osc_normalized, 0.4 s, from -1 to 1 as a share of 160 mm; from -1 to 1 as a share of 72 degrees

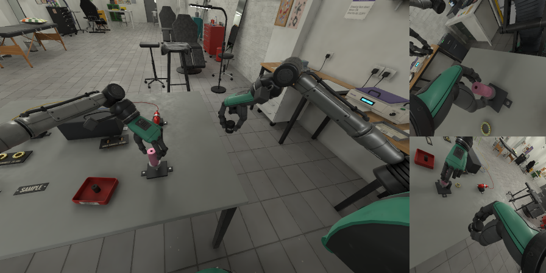R 479 -253 996, 0 -1 -100, 82 58 0, 23, tips 15 28 124, 24 65 126, 6 66 126, -10 43 56, -22 42 51. L 531 16 888, 1 -1 -100, 62 78 0, 45, tips 17 -16 125, 24 -76 125, 6 -75 125, -10 -41 63, -22 -40 56. Base. Head -20 34. Camera 143 -29 1292, 69 -28 -67, -33 -94 5

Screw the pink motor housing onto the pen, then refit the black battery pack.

[0.000, 0.000, 0.000, 0.000, 0.000, 0.000, 0.84, 0.000, 0.000, 0.000, 0.000, 0.000, 0.000, 0.000, 0.000, 0.000, 0.000, 0.000, 0.000, 0.000, 0.000, 0.000, 0.000, 0.000, 0.000, 0.000, 0.000, 0.000, 0.11, -0.015, -0.018, 0.001, 0.005, 0.012, 0.002, 0.000, 0.000, 0.000, 0.000, 0.000, 0.009, -0.003, -0.001, 0.006, 0.000, 0.000, 0.000, 0.000, 0.000]
